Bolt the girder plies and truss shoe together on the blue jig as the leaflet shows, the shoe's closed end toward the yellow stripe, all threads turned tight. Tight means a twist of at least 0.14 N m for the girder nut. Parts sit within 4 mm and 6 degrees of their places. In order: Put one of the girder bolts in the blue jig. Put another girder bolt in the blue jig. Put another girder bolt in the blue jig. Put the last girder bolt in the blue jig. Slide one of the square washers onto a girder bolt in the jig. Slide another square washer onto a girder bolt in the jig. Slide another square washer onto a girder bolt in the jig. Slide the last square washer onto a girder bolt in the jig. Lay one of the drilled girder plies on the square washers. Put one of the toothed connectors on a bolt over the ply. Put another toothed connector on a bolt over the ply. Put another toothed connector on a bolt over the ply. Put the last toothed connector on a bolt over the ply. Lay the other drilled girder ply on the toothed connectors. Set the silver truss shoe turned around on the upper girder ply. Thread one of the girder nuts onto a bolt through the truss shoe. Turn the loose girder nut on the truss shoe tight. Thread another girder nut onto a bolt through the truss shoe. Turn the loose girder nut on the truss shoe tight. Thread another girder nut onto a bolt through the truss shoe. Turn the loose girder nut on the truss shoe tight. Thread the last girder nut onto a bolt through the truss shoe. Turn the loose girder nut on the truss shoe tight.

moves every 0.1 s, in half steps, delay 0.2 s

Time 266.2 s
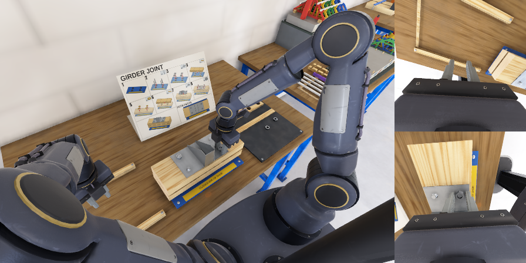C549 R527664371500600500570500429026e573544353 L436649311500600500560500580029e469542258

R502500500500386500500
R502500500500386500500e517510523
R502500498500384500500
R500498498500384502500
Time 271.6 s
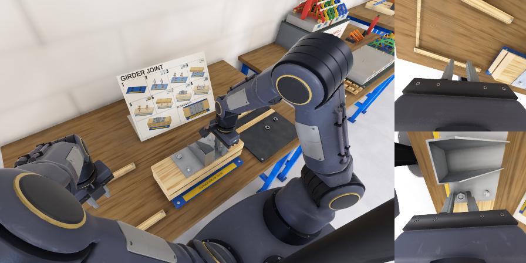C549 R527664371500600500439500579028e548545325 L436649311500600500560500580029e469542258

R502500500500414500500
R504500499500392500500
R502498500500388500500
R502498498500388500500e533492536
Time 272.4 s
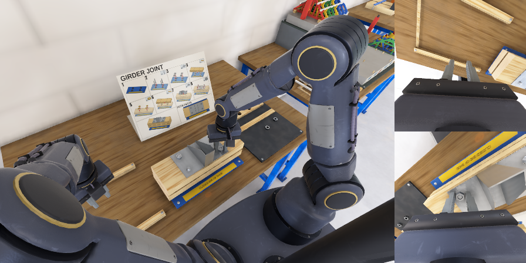C549 R527664371500600500404500471026e558542336 L436649311500600500560500580029e469542258

R502498498500392500500
R502498498498388500500
R502500500498390500500e524504530
R502500500500390500500
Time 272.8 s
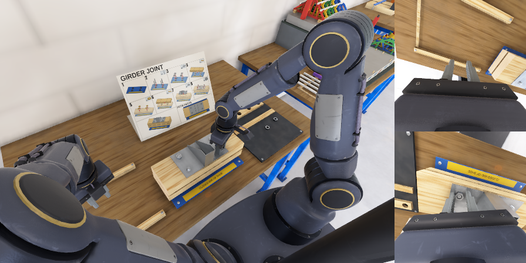C549 R527664371500600500455500411026e565542344 L436649311500600500560500580029e469542258

R502498498500390500500
R502498498500392500500
R502500498500390502500
R502500498500388502500
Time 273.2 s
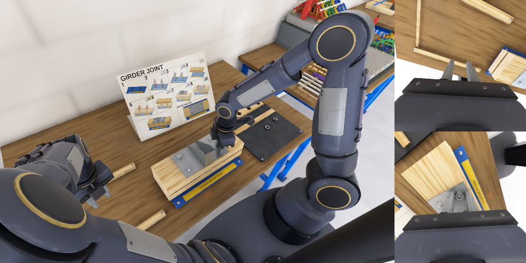C549 R527664371500600500533500406026e570543350 L436649311500600500560500580029e469542258

R502498498500388500500
R502498500500390500500
R502500500500388500500
R502500500500392500500e515510521
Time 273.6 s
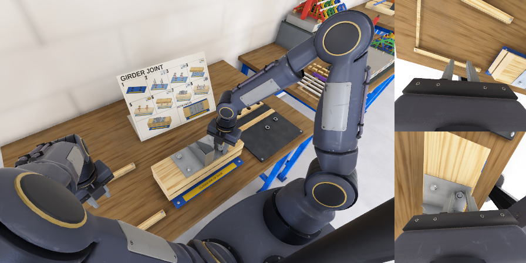C549 R527664371500600500591500459026e575545356 L436649311500600500560500580029e469542258

R502498498500390500500
R502498498500390502500
R502500498500390502500
R502500498500388500500
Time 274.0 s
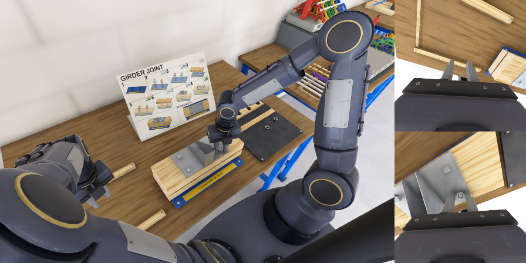C549 R527664371500600500593500537026e579548361 L436649311500600500560500580029e469542258

R500500498500394500500
R500498498500434500500
R502498498500474500500
hold
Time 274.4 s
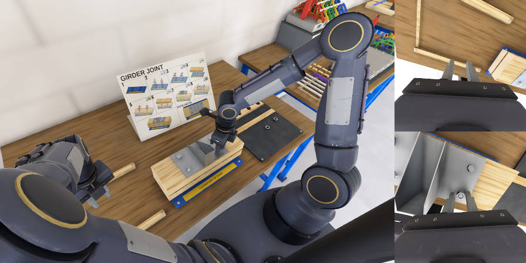C549 R527664371500600500542500591026e583551366 L436649311500600500560500580029e469542258

R502500498
R502500498500502500474
hold
hold
hold
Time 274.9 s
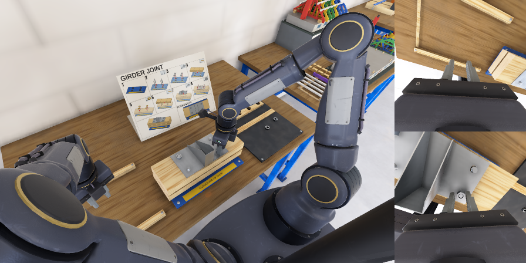C549 R527664371500600500538500592026e583551367 L436649311500600500560500580029e469542258

hold
hold
R500500498500506502500
R500500498500542502500
R500500498500582500500
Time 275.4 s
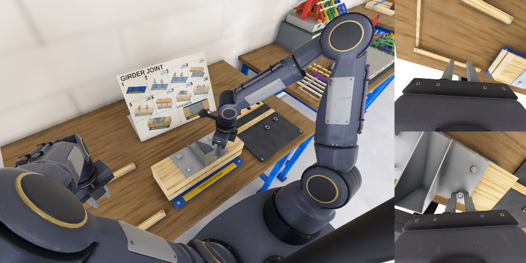C549 R527664371500600500538500592018e583551367 L436649311500600500560500580029e469542258

R500500498500604500500e478484474
R500500498500608500500
R502500498500608500500
R502500498500608500500
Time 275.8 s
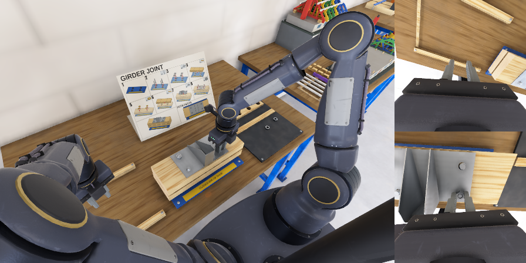C549 R527664371500600500577500564018e581549364 L436649311500600500560500580029e469542258

R502500498500608500500
R502500498500606498500
R502500498500606498500
R502500498500606500500
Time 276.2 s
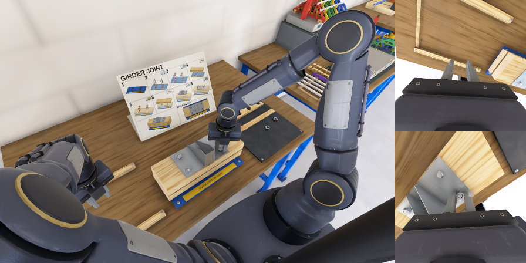C549 R527664371499600500600501491018e577546359 L436649311500600500560500580029e469542258

R502500498500608500500
R502500498498606500500
R502500498498608498500e470492471
R503500496498606498500
